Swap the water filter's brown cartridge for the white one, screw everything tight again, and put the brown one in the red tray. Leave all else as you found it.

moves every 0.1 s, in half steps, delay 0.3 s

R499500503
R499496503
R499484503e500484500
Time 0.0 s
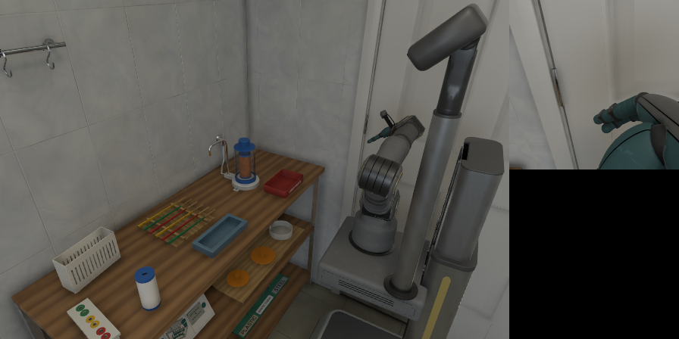C528 R613623537448563558575501567081t513490603i518589604m503590605e575600427

R499466503e500466500
R499448503e500452500
R499440503e498448501
R498440501e498450501
R498448501e498450501
R499450503e500450500
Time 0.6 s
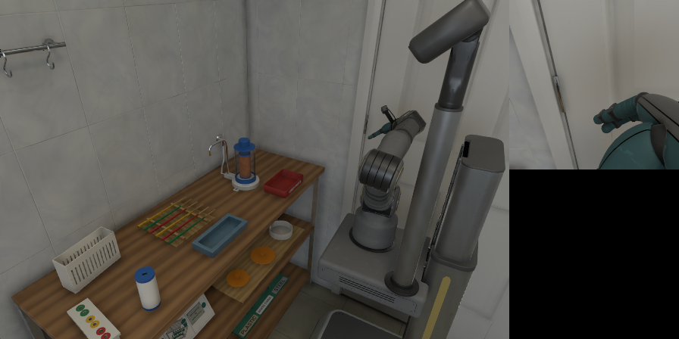C528 R613617537448563558575501567081t513490603i518589604m503590605e575593427

R499452503e500450500
R499450503e500450500
R499452503e500450500
R499462503e501452497
R499478503e503464496
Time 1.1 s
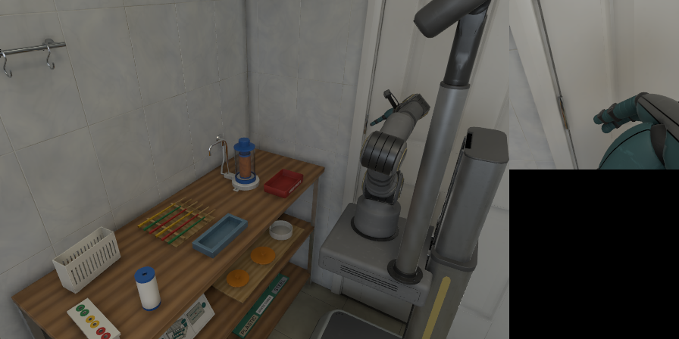C528 R613606537448563558575501567081t513490603i518589604m503590605e575584427

hold
hold
hold
hold
hold
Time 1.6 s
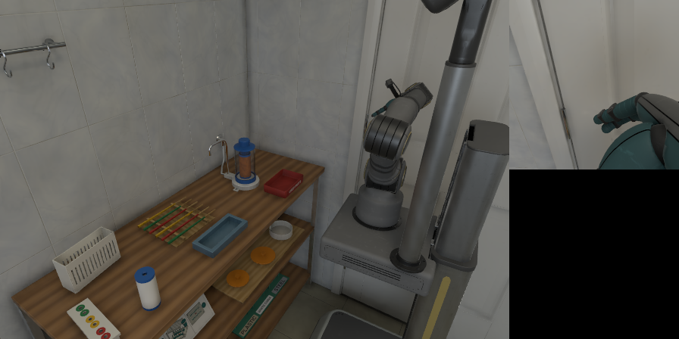C528 R613598537448563558575501567081t513490603i518589604m503590605e575575427

R499498503500502504500
R501496502499506510500
R504492503500510516500
R508490502499514523500e500498504
R511488503500518530500e504496503
R513486502499522535500e502496504
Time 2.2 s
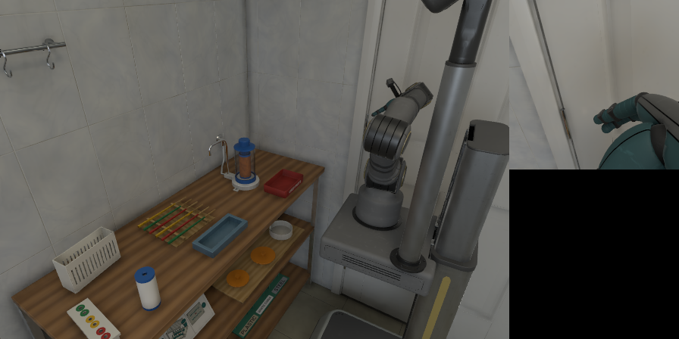C528 R613598537447561559576504565081t513490603i518589604m503590605e575575427

R516484500498526542500e499494507
R519482501499530548500e499494510
R523480501499534556500e500492512
R528480501499536560500e501490511
R530480500497540565500e502488512
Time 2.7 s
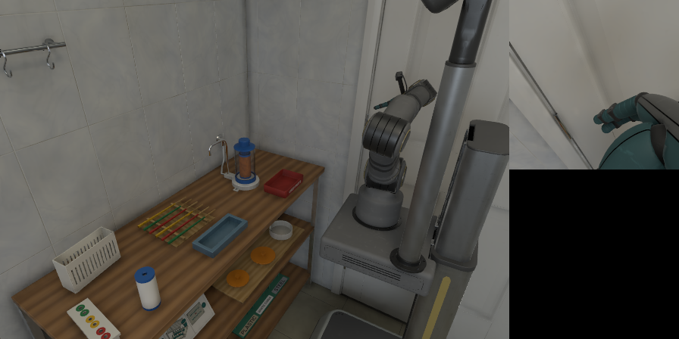C528 R616595537443547567582525552081t513490603i518589604m503590605e575574428

R534482500497544570500e505486513
R537484500496546575500e510484515
R538490507493546584500e523478517
R535504522486542590500e552468524
R519528547476526584500e582456537
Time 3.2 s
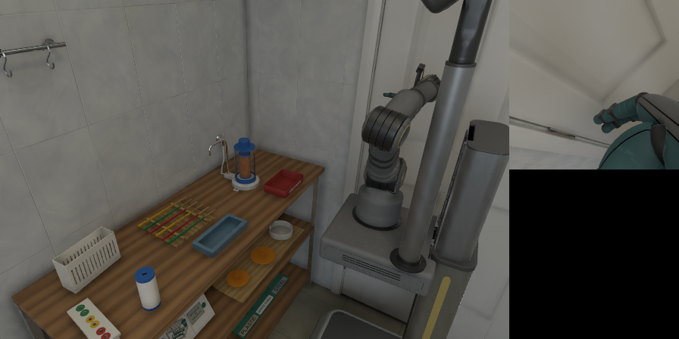C528 R623589537449521584571565527081t513490603i518589604m503590605e575571431

R496550568471502564500e601452552
R472566582469482540500e601454568
R451576586469472522500e589460583
R436584588466468509500e572468597
R424588583464466501500e550474607
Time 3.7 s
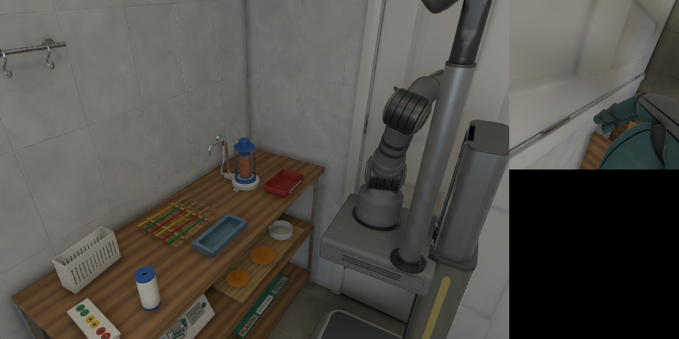C528 R628594546459508591525597503081t513490603i518589604m503590605e588564438

R416592576464466492500e529482614
R410590568465466487500e502488615
R403588560468466479500e478496613
R398582551471464472500e455502605
R393574543475464466500e434508591
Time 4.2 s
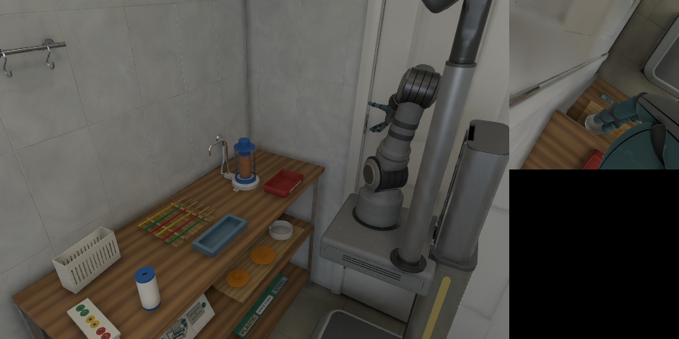C528 R610616564436531570524595480081t513490603i518589604m503590605e603556465

R391564535481462460500e416514576
R388552529488462457500e401522557
R385538524493462454500e392528536
R383524519499462453500e387532514
R376512511504460452500e387536494
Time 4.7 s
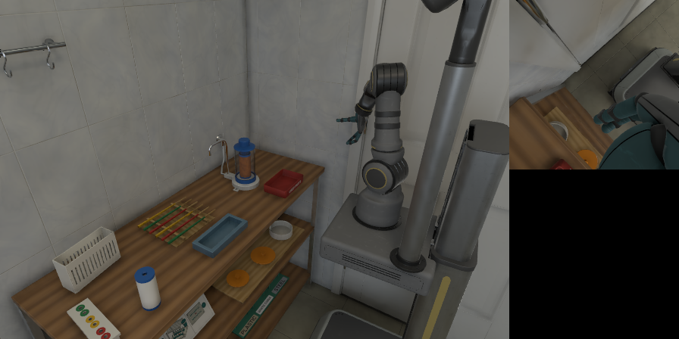C528 R589632572431557545551582474081t513490603i518589604m503590605e592557482

R371500502509460454500e390540474
R365492492512460455500e395546458
R363486479515460457500e402548442
R362482469519460460500e414550431
R363478459521462463500e426550424
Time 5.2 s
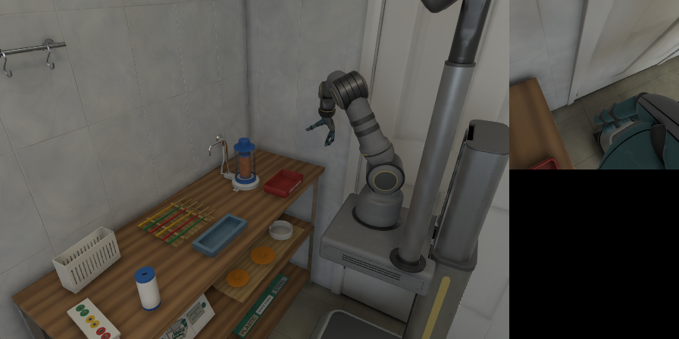C528 R563637574446580527582557495081t513490603i518589604m503590605e567564485

R367478450522464465500e440552419
R375476443522466470500e451550420
R384476438522468474500e464548422
R396474436522470479500e475544425
R408476436520474482500e483540432
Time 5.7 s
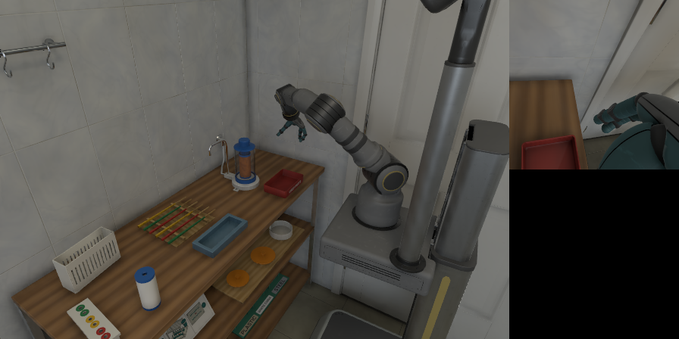C528 R530632564466590527592525531081t513490603i518589604m503590605e546578467

R422478440519476485500e488536441
R434482447516480487500e493530449
R447486454513484491500e496526459
R460488465511488494500
R473492476507492496500
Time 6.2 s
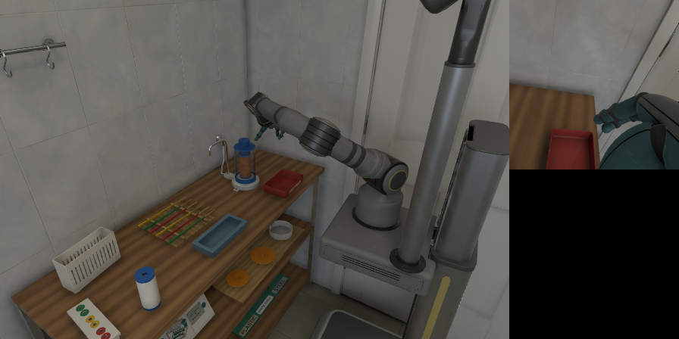C528 R512627552472589535586507550081t513490603i518589604m503590605e543585454

R486494487
R494498497502498499500
hold
hold
hold
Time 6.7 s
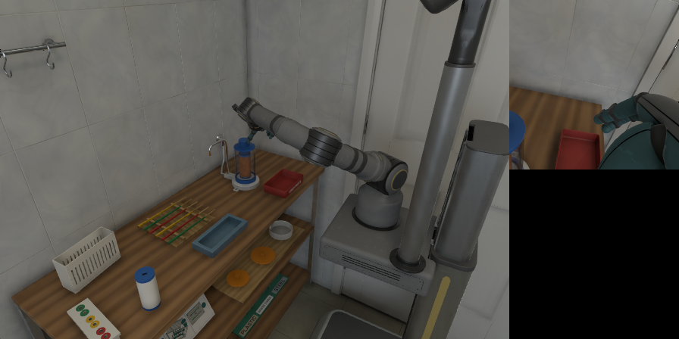C528 R504625545473588539583500556081t513490603i518589604m503590605e543589447

hold
hold
R502498504
R503498505
hold
hold
R501500502
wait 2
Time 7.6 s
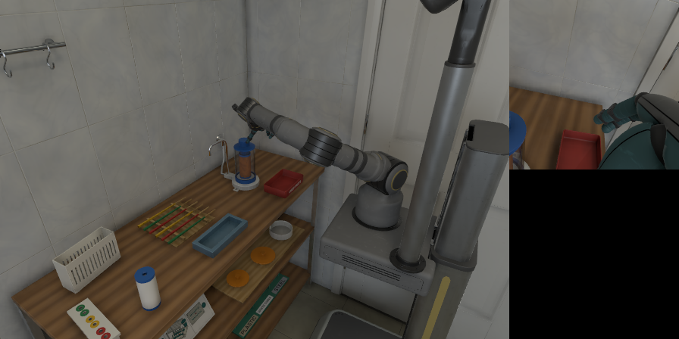C528 R504625545473588539582500557081t513490603i518589604m503590605e543589447

B508498500
B523495500
B538492500
B546490500
B545490500
B535492500
B519495500
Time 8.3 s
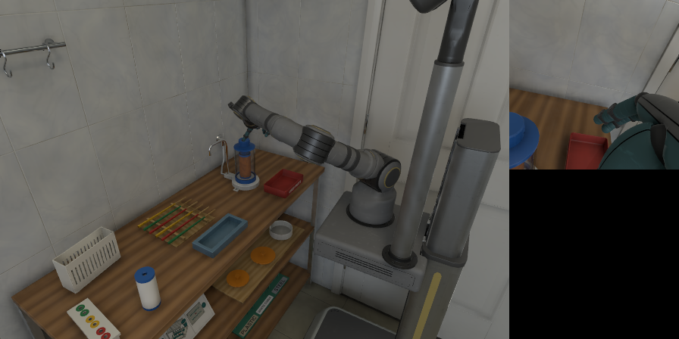C528 R498625551473588539582500557081t513490603i518589604m503590605e536590453

hold
hold
hold
hold
hold
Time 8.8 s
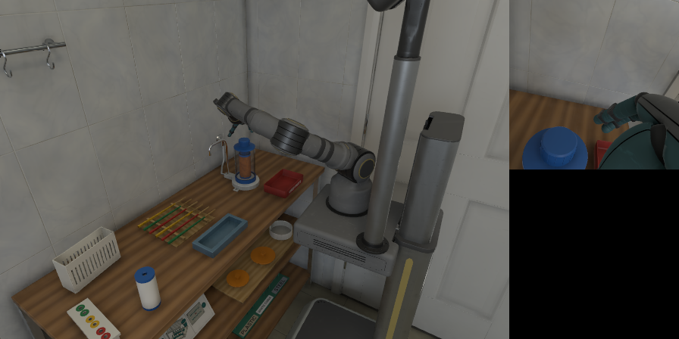C528 R487625563473588539582500557081t513490603i518589604m503590605e525589464

hold
R503504514493502495500t500501500i500499500m500499500
R505510529483504489500t500506501i500494501m500493500
R504516545474504482500t500511501i500489501m500488500
R505520554469504481500t500508501i500493501m500489500
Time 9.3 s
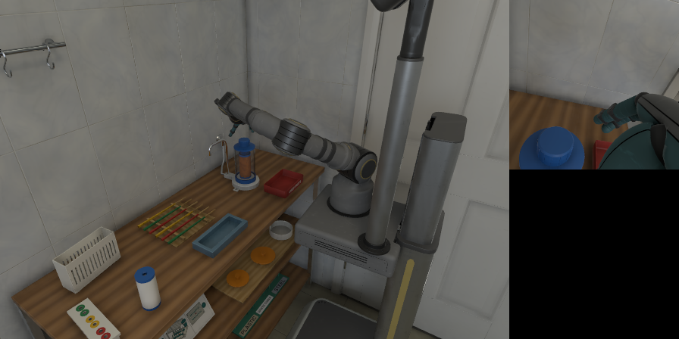C528 R487625562473588539582500557081t513490603i518589604m503590605e526589464

R504524557466506480500t500506500i500495500m500495500
R506528556463506479500t500503500
R506532552466506480500t500514501i500491501m500496500
R506536545467506482500t500504500i500497500m500495500
R505538529476506486500t500503500i500497500
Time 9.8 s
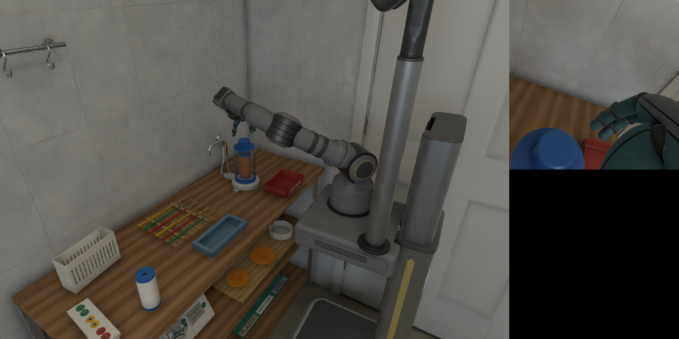C528 R489630572488597520585500553065t513500605i518578606m503578605e520592487

R502540517484504493500i500499499
R501540506492504498500t500511499i500494500m500496500
R501540502497504499500t500499500i500499500m500499500
R500528500t500498500i500501500
Rt500496500
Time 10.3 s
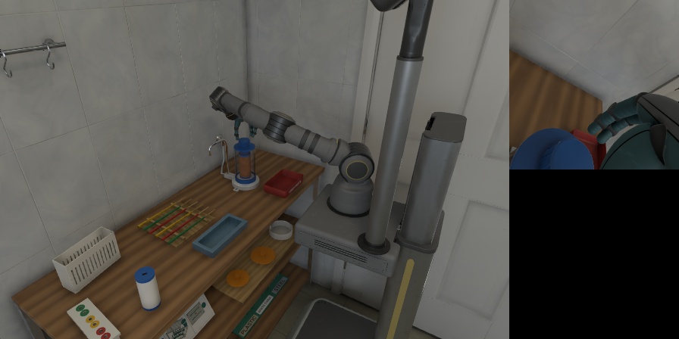C528 R490637578500600501587500550054t513506605i518573606m503573605e520599504

Rm500501500
Rt500502500i500498500m500497500
Rt500504500i500495500m500495500
Rm500495500
Rt500504500i500495500m500495500
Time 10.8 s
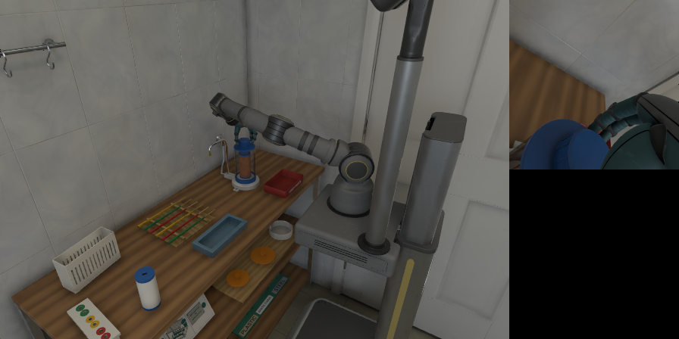C528 R490643578500600500588500548054t513506605i518572605m504572605e520601504

Rt500499500i500495500m500495500
Ri500495500m500495500
Ri500498500m500495500
Rt500506499i500497499m500499499
Rt501521497i500489498m500496498
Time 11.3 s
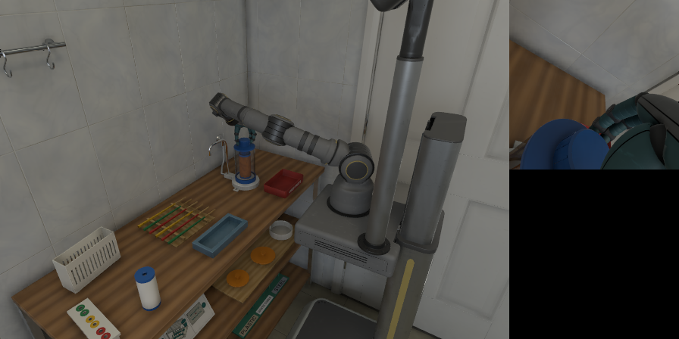C528 R490643578500600500588500548045t513508605i518566606m504565605e520601504

Rt502532493i499481495m500491497
Rt503534491i499479494m500489497
Rt503534490i499476493m500487496
hold
hold
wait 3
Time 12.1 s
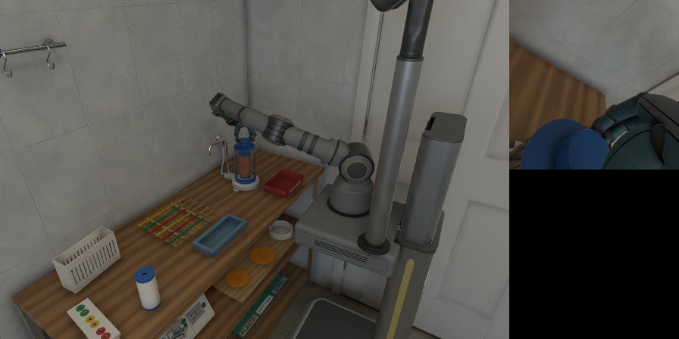C528 R490643578500600500588500548040t512511604i517563605m503563605e520601504

hold
R503498501
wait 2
R502498499500494500500
R502498499500488500500
R502498499500478500500
R501498502500472500500
R501498502500462500500
R499496503500450500500
R499496503500424500500t496535490m502490497
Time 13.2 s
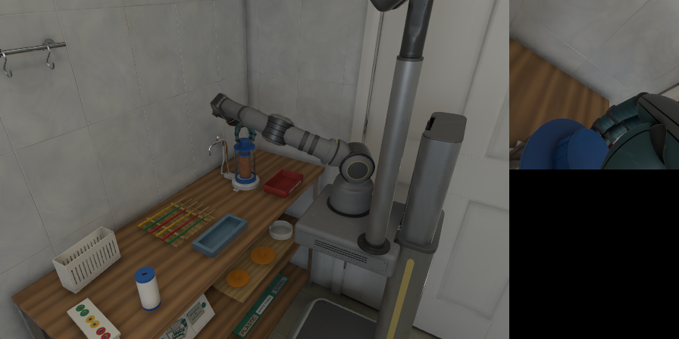C528 R490643578500600500582500558040t516510604i517564605m502562605e519598500

R497496504500398500500e528430427
R496496502500380500500t493535490
R498498501501374502500
R500500500500374500500
R502500499500374500500
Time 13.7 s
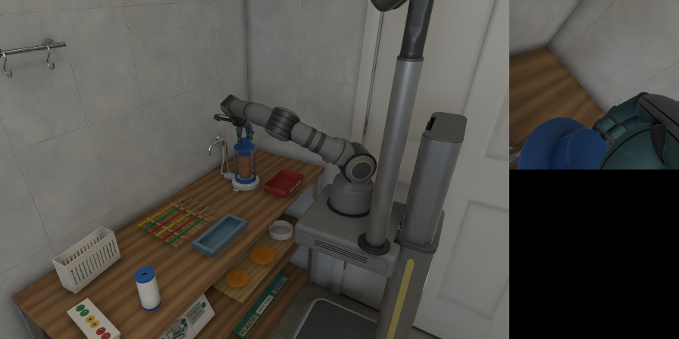C528 R490643578500600499543501590040t517510604i516564605m503562605e521590489

R502502499500376500500
R504500498498378501500
R504498498500378500500
R502496499500376500500
R502496499499374503500t501533490m500486496
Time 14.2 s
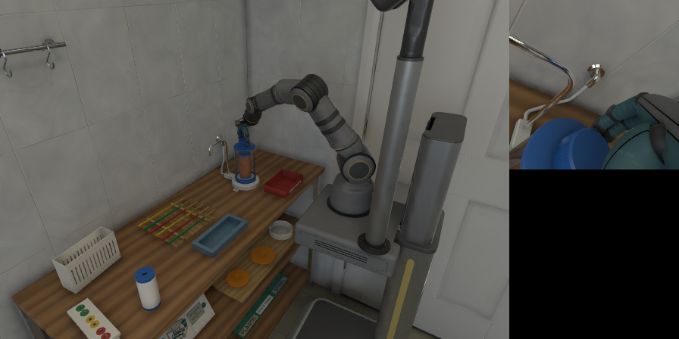C528 R489643578501600499450501587040t512511604i517564605m504563605e541568494

R503496501497372504500e508538585
R503496501497372504500
R503496501496374502500
R503496501498374501500
R503498501497378499500t502528493i500481495m501489497
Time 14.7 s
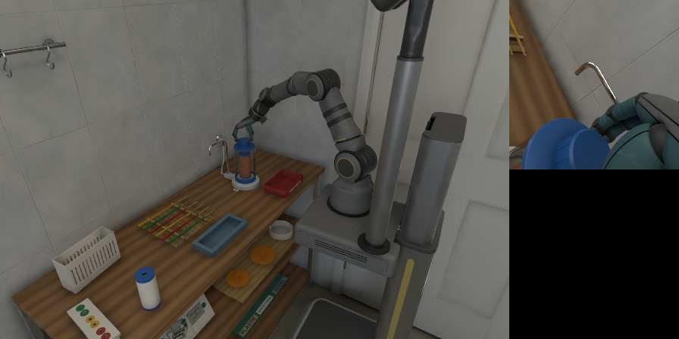C528 R489643578501600501400501509040t511511604i517564605m503564605e554568514

R505498502498406501500t500511499i500493499m500496499
R505498502497442499500t499500500i500501500m500501500
R505498502499478498500t499499500i499501500m500502500
R504498503499504498500t499499500i499502500m500502500
R501498502500546500500t499498500i500501500m500502500
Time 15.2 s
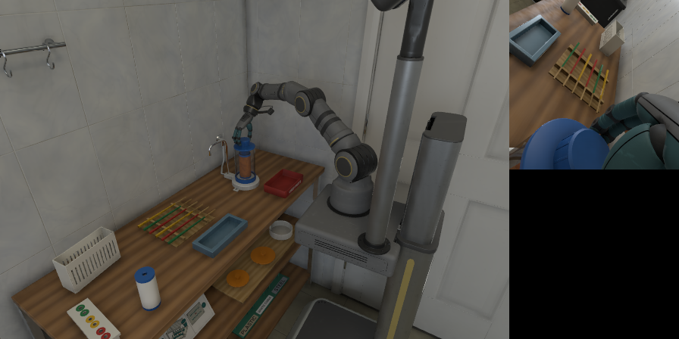C528 R489642578500600501431500428042t512510604i518565605m503564605e548589533

R501498502500586500500t500495500i500504500m500504500
R503498501500612500500t501492500i500511500m500510500
R503498501500620500500i500513500m500510500
R503500501500622500500t501496500i500507500
R501500502500622500500t501499500i500501500
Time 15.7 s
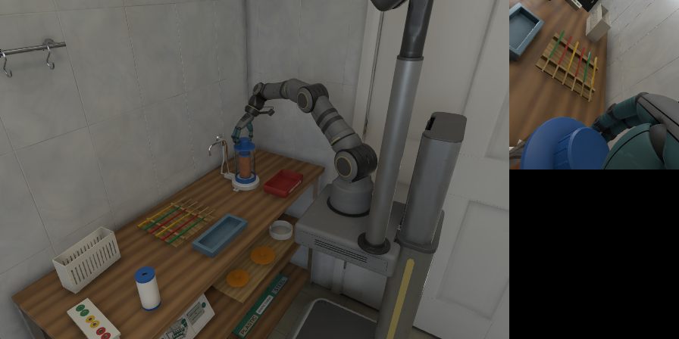C528 R489642578500600500408500460053t511505604i517571605m503570605e552578526

R501500502500624500500i500498500
R503502501502624499500
R501502502502620499500e453490410
R498500501503618501500
R497498504502618499500
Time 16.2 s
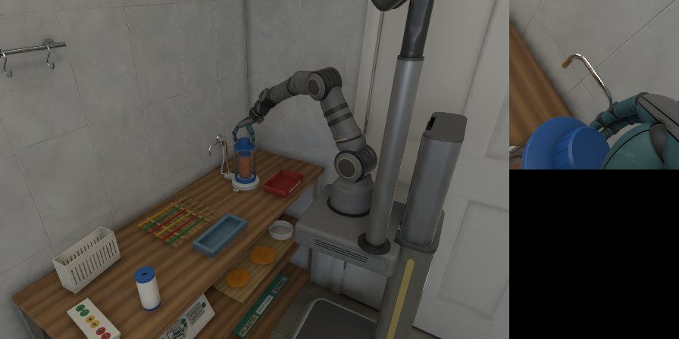C528 R489642578501600499410501544064t512501604i517578605m503577605e555566512

R499494503504620498500t500502500i500499500m500498500
R499492503504622498500t500505500i500496500m500496500
R498492501505624497500t500502500i500499500m500499500
R498496501503624496500t501508500i500495500m500498500
R498500501503624496500t500501500i500499500
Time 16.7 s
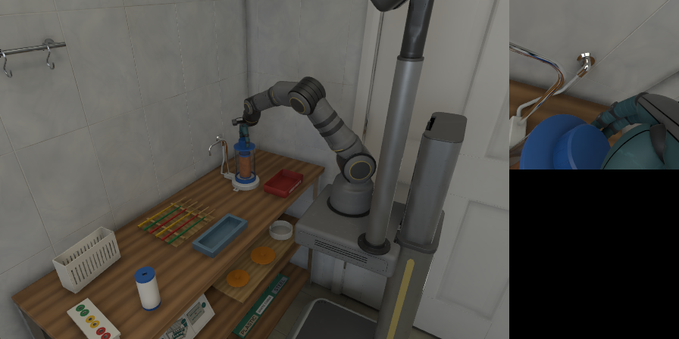C528 R490643578499600498490502600060t512503604i517576605m503575605e534573489

R500502500501624497500t500508500i500496500m500497500
R500502500501620497500t500499500i500499500m500498500
R502502499499586498500t500499500i500495500m500495500
R504502500499542498500m500495500
R504500498500508500500i500496500m500495500
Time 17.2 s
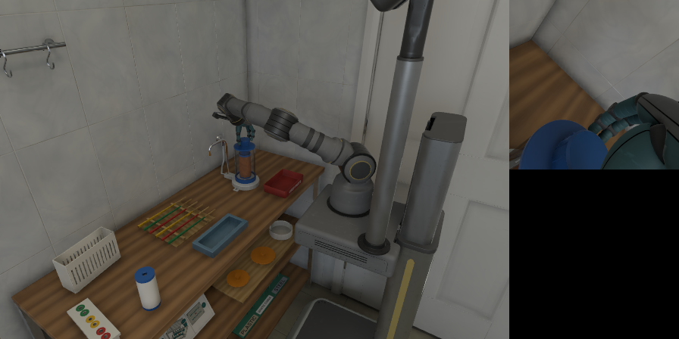C528 R489642578499600500570500572052t512508604i517572605m503573605e521591492

R502500499500494500500i500495500m500495500
R500500500500492500500i500495500m500495500
R501500502498490501500i501495500m500495500
R501500502498490501500i501500500m500495500
R500500500500484500500m500495500
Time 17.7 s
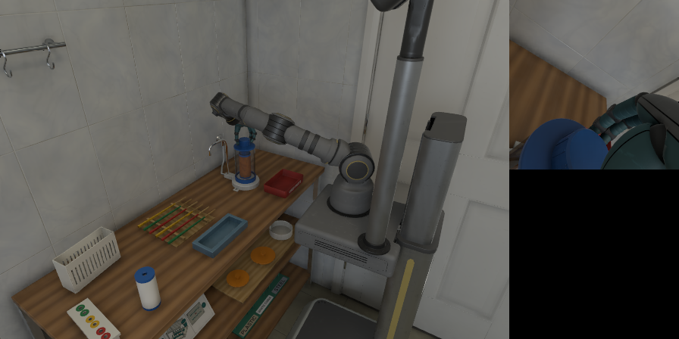C528 R490642578500600500586500552047t513507604i517566605m503566605e520599503

R498498501500456500500t500504500i500497499m500499499e499474448
R498498501500418500500t501518498i499488498m501495498
R498498501500390500500t502530494i499480495m501491496
R498498501500378500500t503534492i499478494m501488496
R500498500500374500500i499478494m501488496
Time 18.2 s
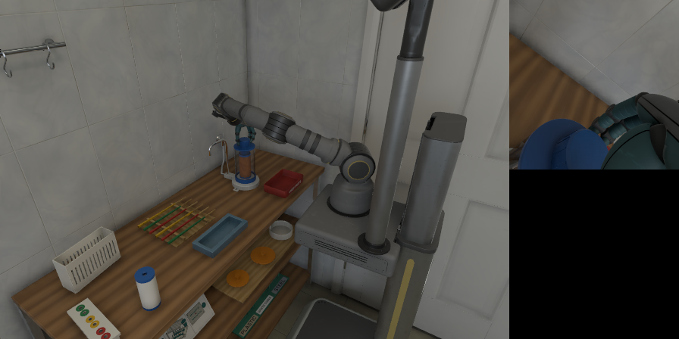C528 R490642578500600499569501572042t513508604i518564605m503563605e520594494

R500500500500374500500t502534491i499476493m501486496
R502502499501374502500
R501502497501374502500
R501502497500376500500
R501500497500378500500
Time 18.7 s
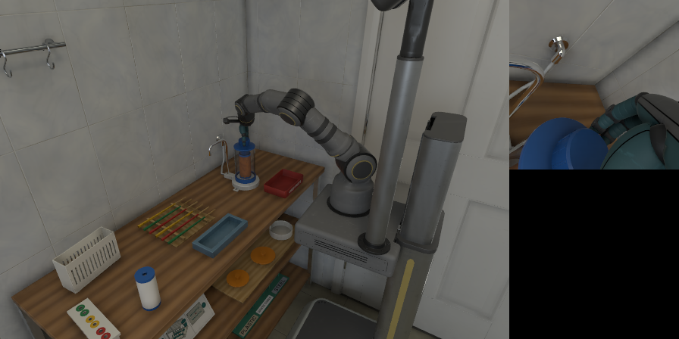C528 R489642578500600499491501600040t514510605i518564605m503562605e531576487

R501498497500378500500
R501498497501376502500e538518582
R501498497499374503500
R503498496499372503500
R503498496496372502500
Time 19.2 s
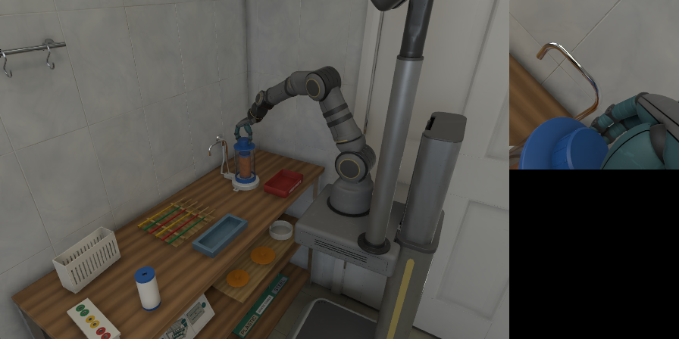C528 R489642578502600500409502542040t514511605i518564605m503563605e554565510

R504498498496374502500
R504498498498384501500
R504498500498396501500
R504498500500408500500t502527494i499480495m501488497
R504498500500432500500t500511499i499492499m500495499
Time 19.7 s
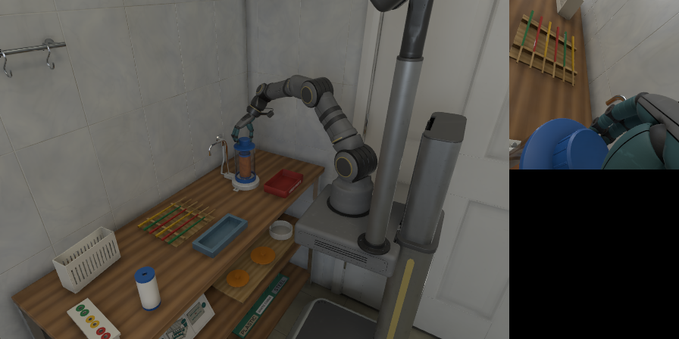C528 R489642578500600500410500457040t512511605i518564605m503563605e552577525

R504500500500456500500t500499500i500501500m500501500
R504500500500478500500t500499500i500501500
Rt500498500i500501500m500501500
Rt500498500i500501500m500502500
Rt500495500i500504500m501505500
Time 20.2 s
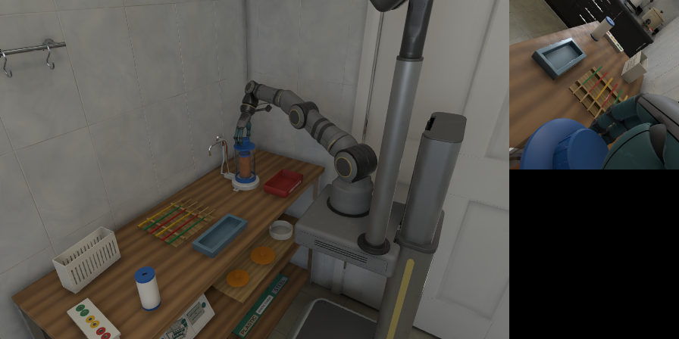C528 R489642578500600500447500415043t512509605i518566605m502564606e545600537

Rt500493499i500511499m501511499
Rt500493500i500511500m501512499
R500498500t501496500i499507500m501507500
R500498500500502500500i499502500m500502500
R500498500500506500500
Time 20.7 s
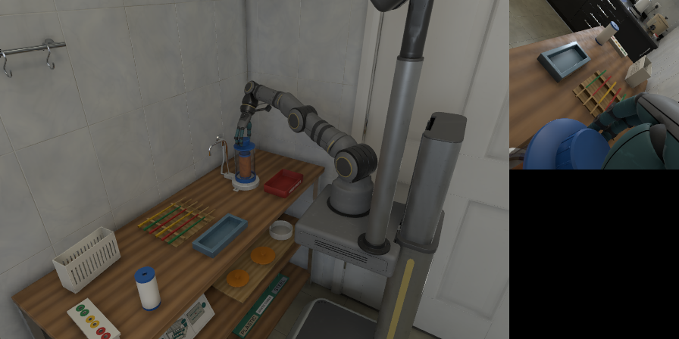C528 R489642578500600500449500414060t512502604i518576605m503575605e544604538

R500498500500514500500t500501500i500499500
R498498501500536500500
R500498500500560500500
R500498500500576500500
R502498499500594500500
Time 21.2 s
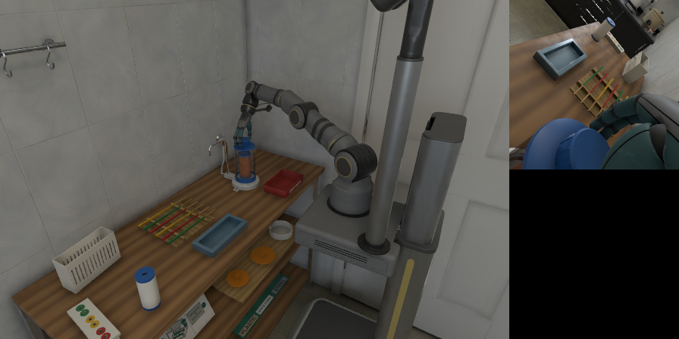C528 R489642578500600500444500417064t513501604i518577605m503577605e545600537

R500500500500612500500e533398423
R503500501500624500500
R503500501500628500500
R503500501500628500500
R501502502502630499500
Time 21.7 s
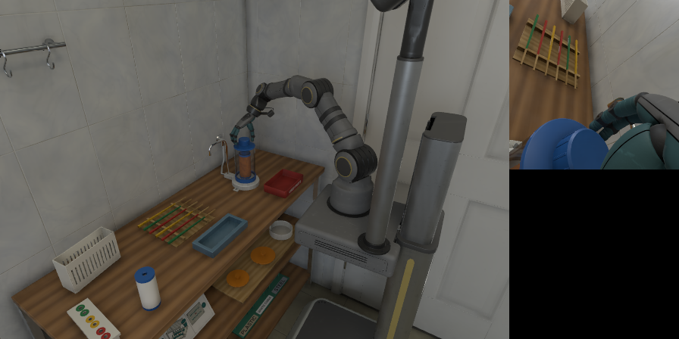C528 R489642578500600500404500472063t513501604i518577605m503577605e553577526

R501502502502626499500
R499502503502622499500
R499502503500620500500e414518406
R499500503502624499500t500501500
R498494501505626497500
